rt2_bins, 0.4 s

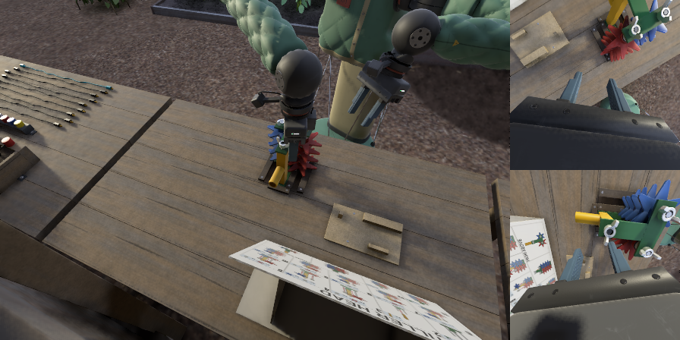R 810 268 198, 0 0 -100, -76 -65 1, 47. L 622 335 222, 35 -14 -93, -36 -93 1, 47. Camera 1177 544 698, -40 -47 -79, -71 70 -6

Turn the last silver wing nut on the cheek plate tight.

0 151 114 127 128 128 162 147 128 128 128 128 128 128 147
